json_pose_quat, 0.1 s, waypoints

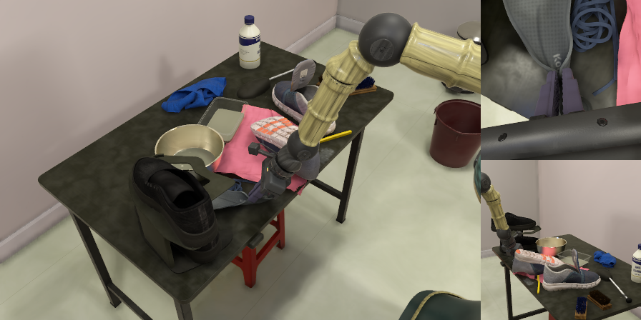R 643 238 25, 43 31 -85, 58 -82 0, 7. Camera 151 857 916, 47 -55 -69, -77 -63 -3
{"arm": {"position": [0.643, 0.238, 0.025], "rotation": [0.084, -0.916, -0.290, -0.263], "gripper": 0.007}}

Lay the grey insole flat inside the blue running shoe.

{"arm": {"position": [0.634, 0.226, 0.062], "rotation": [0.065, -0.931, -0.294, -0.207]}}
